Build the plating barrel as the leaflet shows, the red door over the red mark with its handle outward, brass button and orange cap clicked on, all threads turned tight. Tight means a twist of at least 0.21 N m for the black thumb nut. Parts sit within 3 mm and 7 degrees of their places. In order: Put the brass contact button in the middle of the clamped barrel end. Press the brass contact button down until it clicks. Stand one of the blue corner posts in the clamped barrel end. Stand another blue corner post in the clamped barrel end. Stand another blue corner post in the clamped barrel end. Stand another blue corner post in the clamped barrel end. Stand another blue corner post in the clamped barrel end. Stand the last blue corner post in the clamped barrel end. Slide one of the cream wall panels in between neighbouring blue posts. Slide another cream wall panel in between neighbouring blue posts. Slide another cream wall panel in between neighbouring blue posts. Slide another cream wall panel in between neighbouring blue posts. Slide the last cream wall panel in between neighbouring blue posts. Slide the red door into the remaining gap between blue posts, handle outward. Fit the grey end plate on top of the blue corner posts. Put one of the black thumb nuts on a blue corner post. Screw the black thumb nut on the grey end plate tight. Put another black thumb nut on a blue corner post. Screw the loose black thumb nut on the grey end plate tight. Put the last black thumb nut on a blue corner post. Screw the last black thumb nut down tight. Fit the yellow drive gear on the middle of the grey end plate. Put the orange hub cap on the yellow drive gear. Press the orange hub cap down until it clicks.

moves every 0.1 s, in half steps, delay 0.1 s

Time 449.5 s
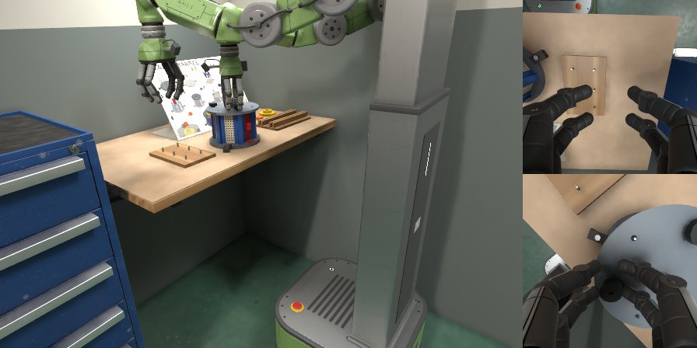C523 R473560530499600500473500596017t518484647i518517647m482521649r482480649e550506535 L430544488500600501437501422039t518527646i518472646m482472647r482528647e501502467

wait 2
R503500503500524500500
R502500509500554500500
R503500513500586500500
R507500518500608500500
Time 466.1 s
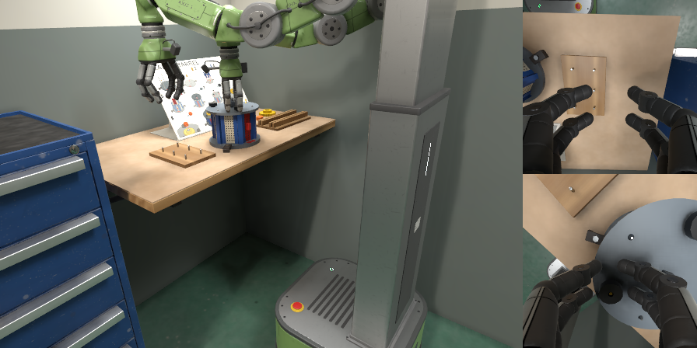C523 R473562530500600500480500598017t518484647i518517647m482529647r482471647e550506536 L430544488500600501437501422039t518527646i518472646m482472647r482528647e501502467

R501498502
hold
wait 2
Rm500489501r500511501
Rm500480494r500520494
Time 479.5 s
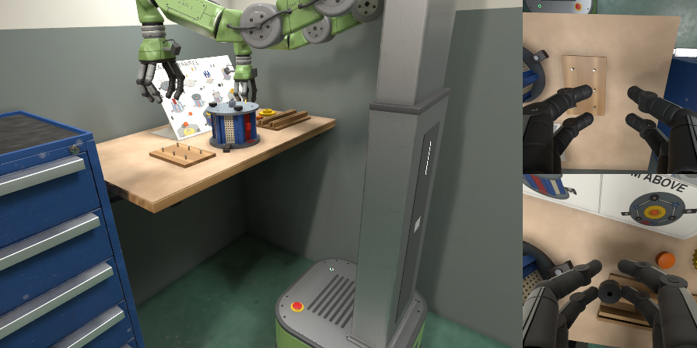C523 R479570594500600501539499592017t518484647i518517647m482521648r482478648e548505558 L430544489500600501437501422039t518527646i518472646m482472647r482528647e501502467

R495414381499470498500
R495436394499474498500
R495460411497478497500
R498482437497484497500
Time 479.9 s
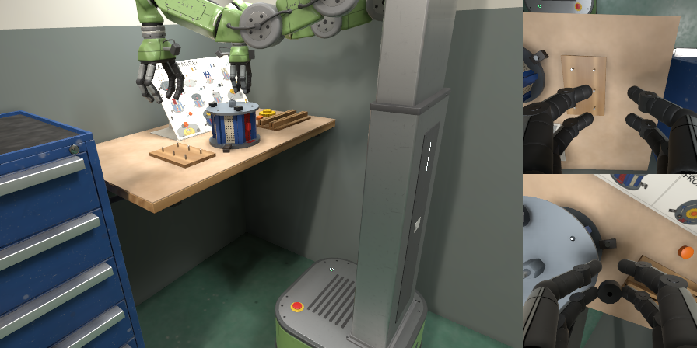C523 R478553571499600502520499598017t518484647i518517647m482521648r482478648e552501548 L430544488500600501437501422039t518527646i518472646m482472647r482528647e501502467

R500494462499490498500
R502500480
hold
hold
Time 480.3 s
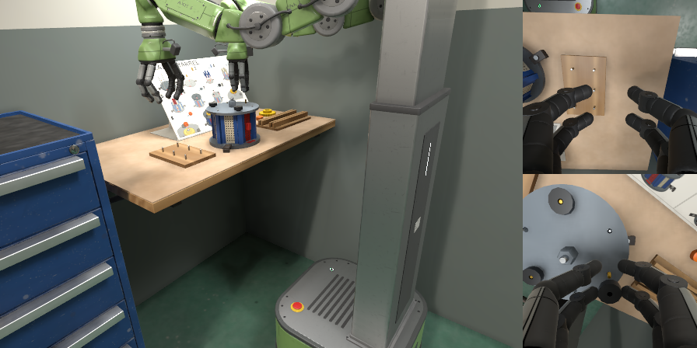C523 R477551562501600501512499599017t518484647i518517647m482521648r482478648e552500545 L430544489500600501437501422039t518527646i518472646m482472647r482528647e501502467

hold
hold
R502504499500490500500
R503508497500476500500
R505512496500464500500
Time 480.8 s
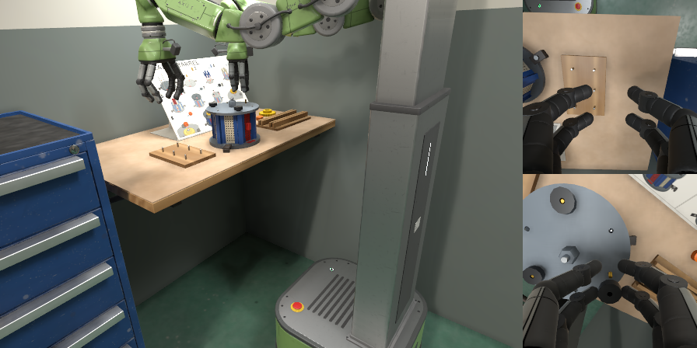C523 R477552561501600501509499600017t518484647i518517647m482521648r482478648e552500545 L430544489500600501437501422039t518527646i518472646m482472647r482528647e501502467

R503514495500458500500
R503514495498460501500
R502514496498466501500
R503514497500476500500
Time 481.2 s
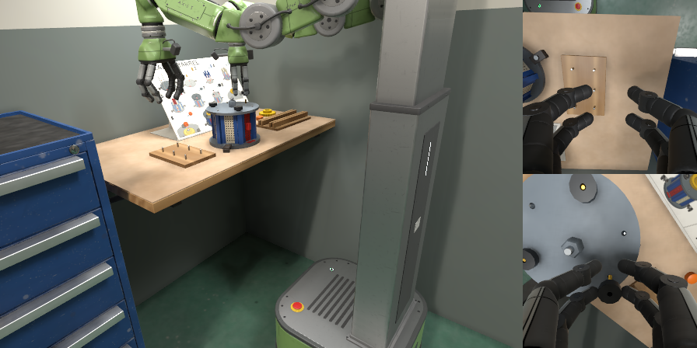C523 R477555560501600501482499598017t518484647i518517647m482521648r482478648e552500545 L430544489500600501437501422039t518527646i518472646m482472647r482528647e501502467

R503514497500488500500
R503508500500496500500
hold
hold
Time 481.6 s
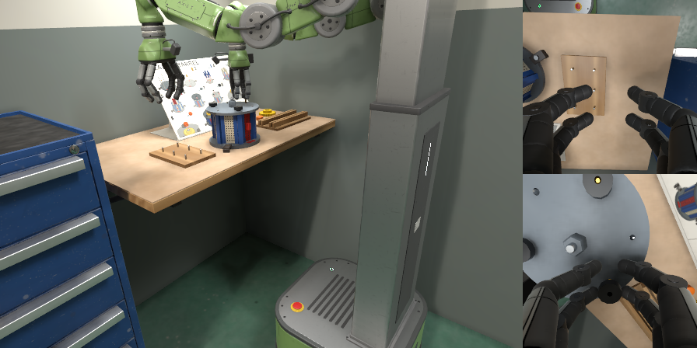C523 R477557560501600500471500596017t518484647i518517647m482521648r482478648e553501544 L430544489500600501437501422039t518527646i518472646m482472647r482528647e501502467

R503500500
hold
R503504500
R502508499
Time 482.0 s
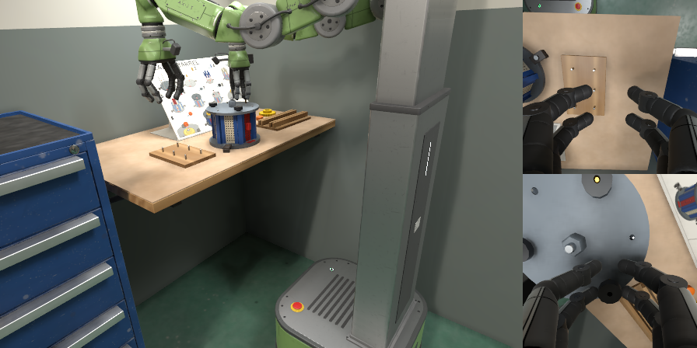C523 R477558560501600501471500596017t518484647i518517647m482521648r482478648e553501544 L430544489500600501437501422039t518527646i518472646m482472647r482528647e501502467

R502514499
R503516500
R503512500
hold
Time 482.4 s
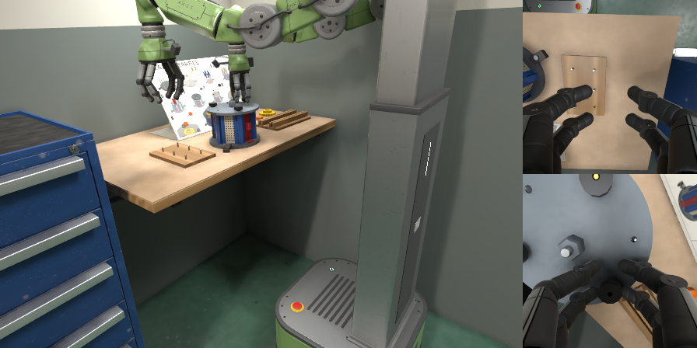C523 R477561560501600500471500596017t518484647i518517647m482521648r482478648e553502544 L430544489500600501437501422039t518527646i518472646m482472647r482528647e501502467

hold
R503502503500524500500
R502502509500552500500
R503502513500584500500
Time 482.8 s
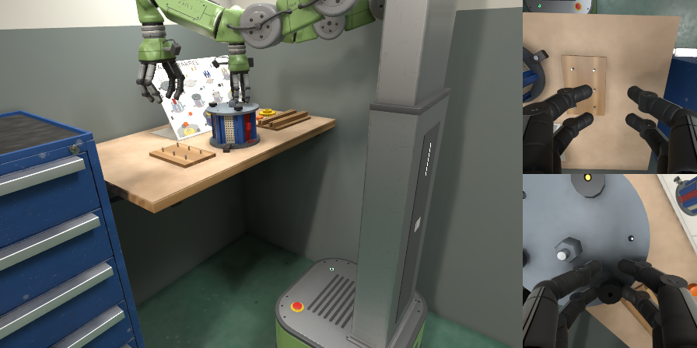C523 R477561560501600501482500598017t518484647i518517647m482520648r482478648e552502545 L430544488500600501437501422039t518527646i518472646m482472647r482528647e501502467

R505502516501610502500
R509500518501622502500
R513500516500624500500
R516500513500624500500
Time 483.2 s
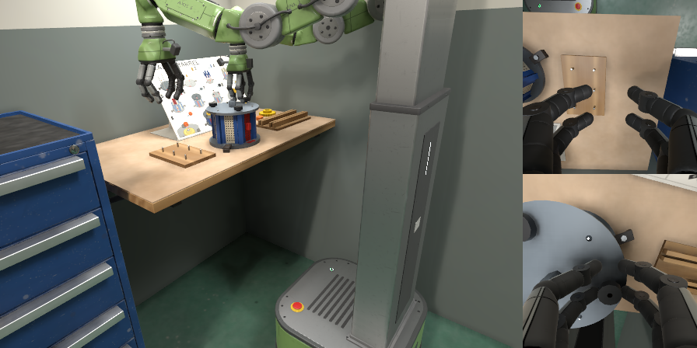C523 R478561564501600500555499583017t518484647i518517647m482520648r482479648e552505546 L430544489500600501437501422039t518527646i518472646m482472647r482528647e501502467

R518498509500624500500
R521498507500624500500
R520500502500624500500
R522500498500624500500
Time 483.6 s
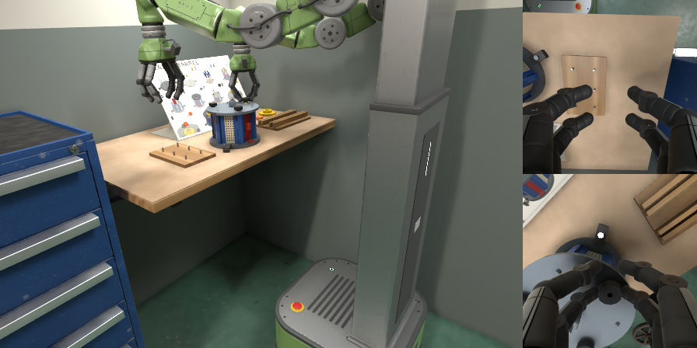C523 R481561566501600499600500510017t518484647i518517647m482520648r482479648e554509546 L430544489500600501437501422039t518527646i518472646m482472647r482528647e501502467

R521500494500622500500
R518500491500624500500
R516500487500624500500
R512500486500624500500
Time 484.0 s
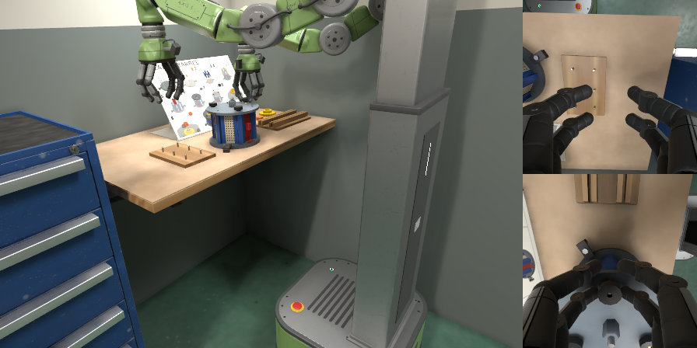C523 R485561564499600499571500429017t518484647i518517647m482520648r482479648e558514545 L430544489500600501437501422039t518527646i518472646m482472647r482528647e501502467

R507498484500624500500
R503498482499622498500
R501500482499622498500
R496500483500624500500
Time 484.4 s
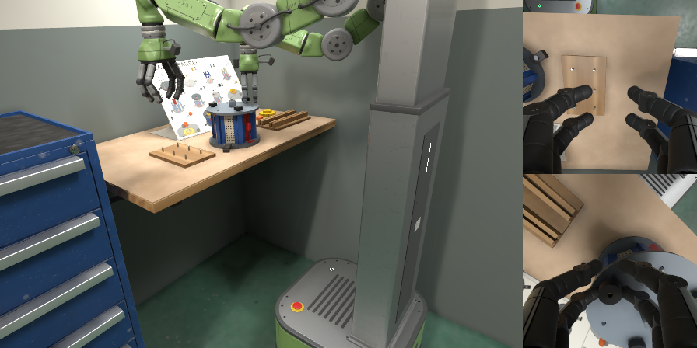C523 R486561561499600500491500400017t518484647i518517647m482520648r482479648e559518544 L430544488500600501437501422039t518527646i518472646m482472647r482528647e501502467

R493500485500624500500
R490498488498624501500
R487498490498624501500
R485500494500624500500
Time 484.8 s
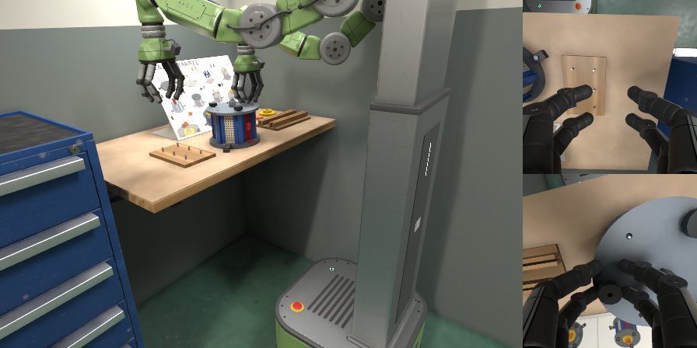C523 R484561558499600500417499444017t518484647i518517647m482520648r482479648e557521543 L430544488500600501437501422039t518527646i518472646m482472647r482528647e501502467

R485500497500624500500
R486500501500624500500
R485498504498620501500
R489498506500598500500
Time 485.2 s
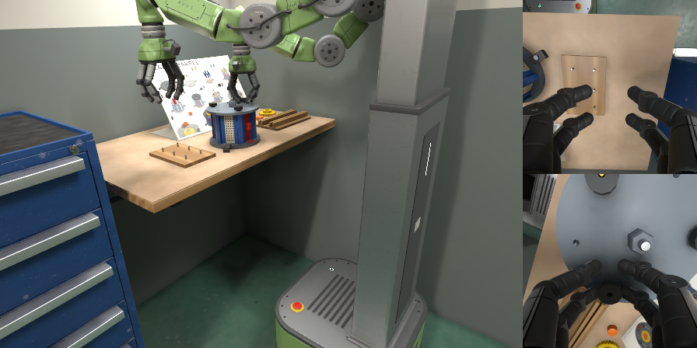C523 R480561557500600501404500529017t518484647i518517647m482520648r482479648e553523544 L430544488500600501437501422039t518527646i518472646m482472647r482528647e501502467

R494498505500572500500
R497498503501540502500
R501498502
hold
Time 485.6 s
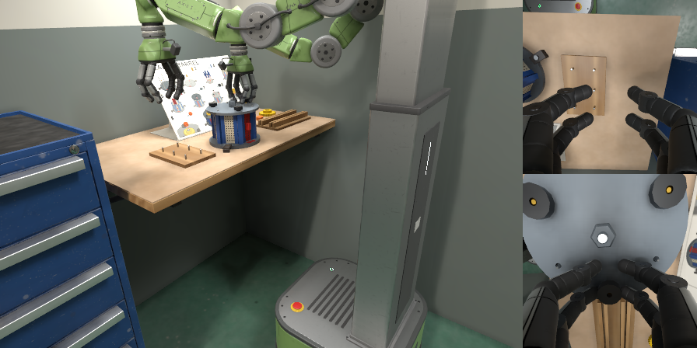C523 R479561558500600501426499567017t518484647i518517647m482519648r482479648e550523544 L430544489500600501437501422039t518527646i518472646m482472647r482528647e501502467

hold
Rm500509500r500492500
Rm500508500r500491500
hold
Rm500507499r500494499
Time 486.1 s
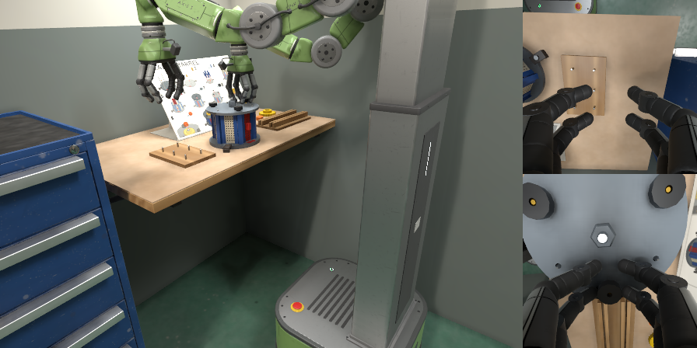C523 R479561558500600501426499567017t518484647i518517647m482524648r482475648e551523544 L430544488500600501437501422039t518527646i518472646m482472647r482528647e501502467

Rm500504499r500498499
Rm500502499r500500499
Rm500500499
hold
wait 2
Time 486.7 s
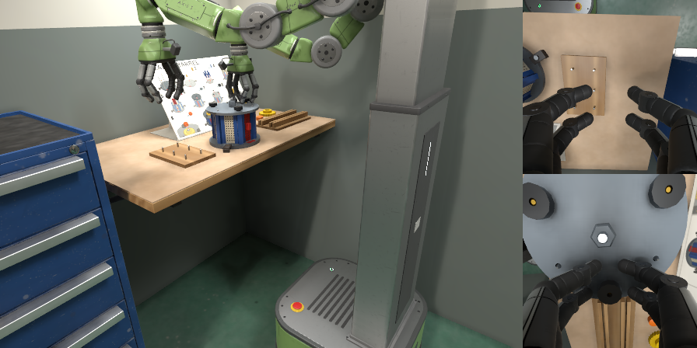C523 R479561558500600501426499567017t518484647i518517647m482529647r482470647e551523544 L430544488500600501437501422039t518527646i518472646m482472647r482528647e501502467

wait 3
R506492498497478500500r500500499
R509486495497450500500
R516488495500418500500
R519496495500396500500
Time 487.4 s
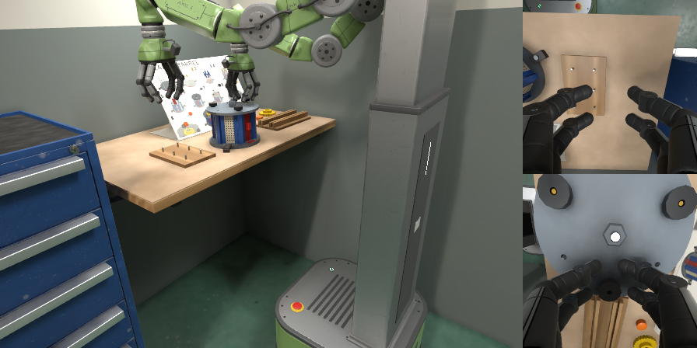C523 R479559558500600500412500548017t518484647i518517647m482529647r482471646e551523544 L430544489500600501437501422039t518527646i518472646m482472647r482528647e501502467

R520498497500386500500
R521500501500382500500
R519500505500382500500
R518500509500382500500
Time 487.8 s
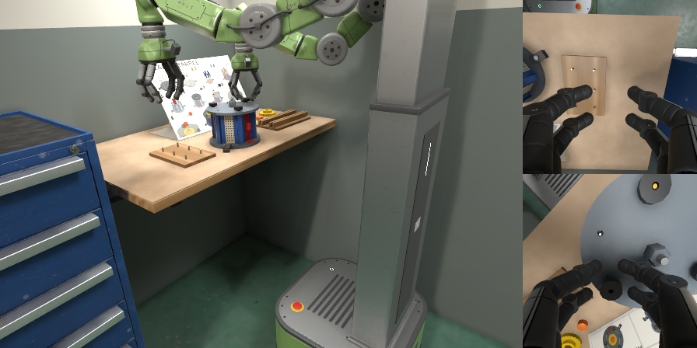C523 R483559557500600500405500469017t518484647i518517647m482529647r482471646e555521544 L430544488500600501437501422039t518527646i518472646m482472647r482528647e501502467

R516498513500382500500
R514500514502382499500
R510500515502382499500
R507500515500382500500
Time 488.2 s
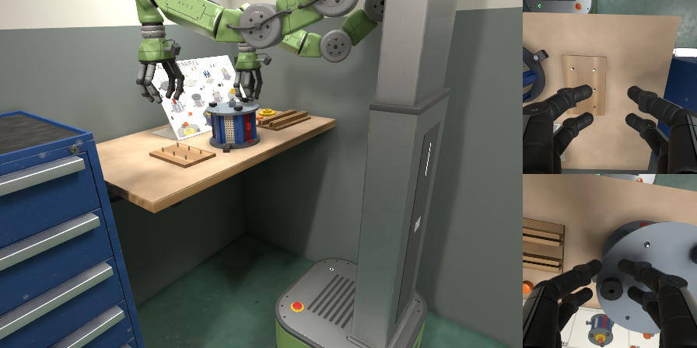C523 R486559560500600500460500408017t518484647i518517647m482529647r482471646e558519544 L430544489500600501437501422039t518527646i518472646m482472647r482528647e501502467

R504498517500382500500
R499498518500382500500
R495498517500382500500
R493498513501384502500
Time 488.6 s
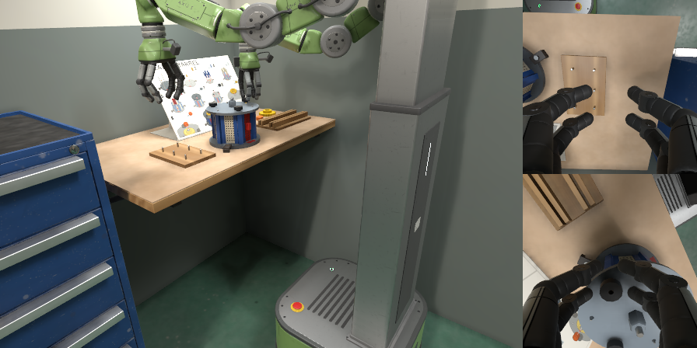C523 R486559563500600500542499409017t518484647i518517647m482529647r482471646e558516545 L430544489500600501437501422039t518527646i518472646m482472647r482528647e501502467

R490498513501382502500
R488498510500382500500
R487498506500382500500
R486498501501382502500
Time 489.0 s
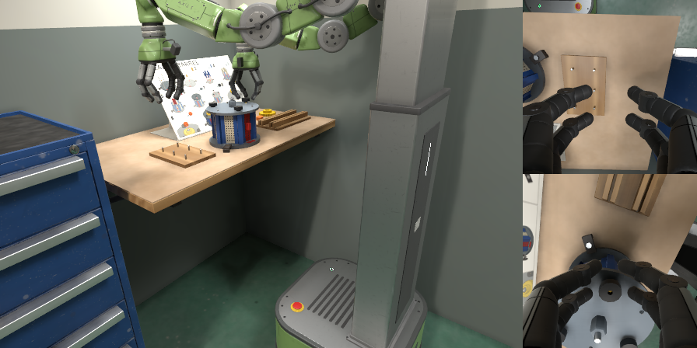C523 R483559566501600500596499471017t518484647i518517647m482529647r482471646e556512546 L430544489500600501437501422039t518527646i518472646m482472647r482528647e501502467

R485498497501382502500
R485498494500382500500
R487500490498382501500
R488500489498382501500
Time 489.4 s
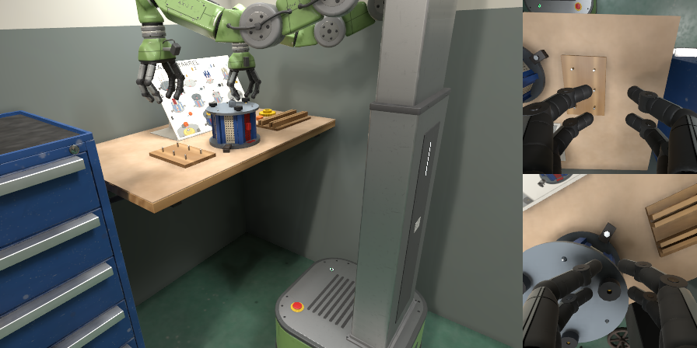C523 R479559565501600500585499553017t518484647i518517647m482529647r482471646e554508546 L430544489500600501437501422039t518527646i518472646m482472647r482528647e501502467

R492502486500384500500
R496502485501386502500
R499504486500406503500
R501504489498432501500
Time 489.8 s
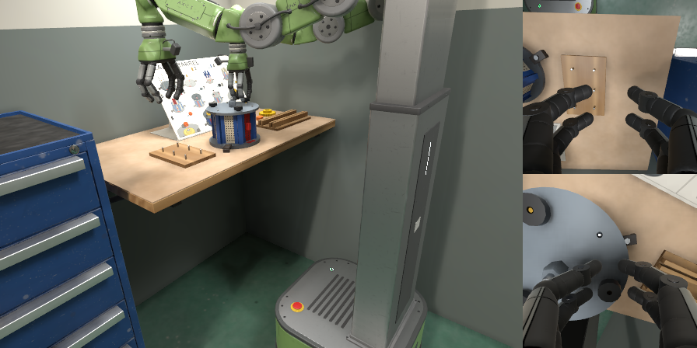C523 R477560562500600500520500598017t518484647i518517647m482529647r482471646e552505545 L430544489500600501437501422039t518527646i518472646m482472647r482528647e501502467

R503502495500462500500
hold
hold
hold
